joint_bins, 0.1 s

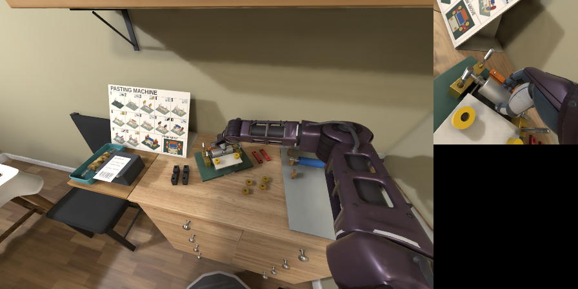R joints 90 39 -103 96 55 -56 62, 584 -111 64, 0 -1 -100, 99 15 -1, 29, tips 12 19 104, 21 60 105, 5 61 105, -9 36 47, -19 35 43. Torso joints 699. Base. Camera 134 -16 526, 72 -12 -68, -16 -99 0

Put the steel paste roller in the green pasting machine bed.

127 128 128 128 127 128 128 46 128 128 128 128 128 128 128 128 128 128 128 128 128 128 128 128 128 128 128
